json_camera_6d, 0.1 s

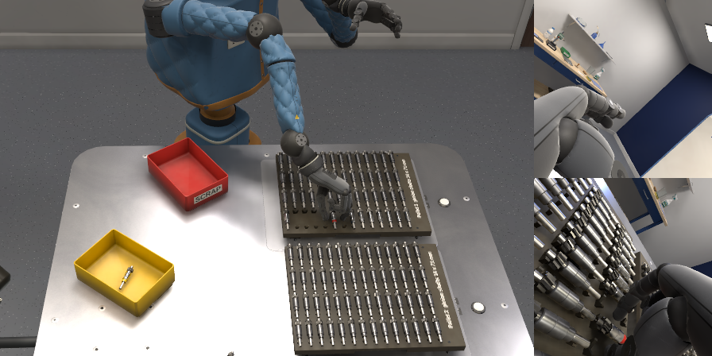R 174 98 1877, -1 95 32, 98 7 -19, 14, tips 17 25 124, 25 68 125, 6 44 75, -13 40 66. L 294 -413 1972, -1 70 -71, -100 5 7, 96, tips 17 13 122, 29 -106 124, 6 -107 125, -18 -107 121. Camera 1411, 4 -72 -69
{"right": {"position": [0.174, 0.098, 1.877], "rotation": [0.198, -0.312, 0.929, 0.980, 0.071, -0.185], "gripper": 0.014, "thumb": [0.017, 0.025, 0.124], "index": [0.025, 0.068, 0.125], "middle": [0.006, 0.044, 0.075], "ring": [-0.013, 0.040, 0.066]}, "left": {"position": [0.294, -0.413, 1.972], "rotation": [-0.086, -0.708, -0.701, -0.996, 0.051, 0.071], "gripper": 0.096, "thumb": [0.017, 0.013, 0.122], "index": [0.029, -0.106, 0.124], "middle": [0.006, -0.107, 0.125], "ring": [-0.018, -0.107, 0.121]}}

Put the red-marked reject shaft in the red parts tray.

{"right": {"position": [0.174, 0.098, 1.878], "rotation": [0.198, -0.312, 0.929, 0.980, 0.071, -0.185], "gripper": 0.007, "thumb": [0.017, 0.030, 0.124], "index": [0.025, 0.063, 0.125], "middle": [0.006, 0.044, 0.075], "ring": [-0.013, 0.040, 0.066]}, "left": {"position": [0.294, -0.413, 1.972], "rotation": [-0.087, -0.708, -0.701, -0.996, 0.052, 0.071], "gripper": 0.096, "thumb": [0.017, 0.013, 0.122], "index": [0.029, -0.106, 0.124], "middle": [0.006, -0.107, 0.125], "ring": [-0.018, -0.107, 0.121]}}
